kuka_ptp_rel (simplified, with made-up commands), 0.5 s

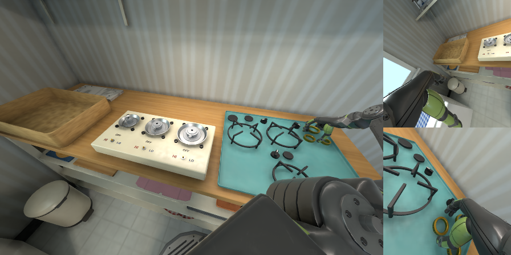R joints 114 118 -102 57 100 -64 -45, 150 -796 898, 0 0 -100, 94 -35 0, 59, tips 15 10 125, 23 85 126, 6 84 125, -10 40 66, -21 39 59. L joints 27 122 18 102 122 -89 20, 301 386 1290, 0 0 -100, -100 0 0, 96, tips 15 12 123, 21 -106 124, 4 -106 125, -13 -107 122, -28 -104 102. Torso joints 388. Base. Head -32 43. Camera 89 -45 1363, 62 -38 -68, -52 -85 0

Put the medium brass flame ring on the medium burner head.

R: PTP_REL {A1 1.89, A2 0.42, A3 -3.53, A4 -0.48, A5 0.75, A6 1.94, A7 -1.18}
R: GRIP(59.8)
R: SET_thumb({thumb_x -0.1, thumb_y -7.0, thumb_z 0.0})
R: SET_index({index_x 0.5, index_y 2.4, index_z 0.0})
R: SET_middle({middle_x 0.0, middle_y 3.8, middle_z 0.0})
R: SET_ring({ring_x 0.0, ring_y 0.0, ring_z 1.8})
R: SET_little({little_x 0.0, little_y 0.0, little_z 1.0})
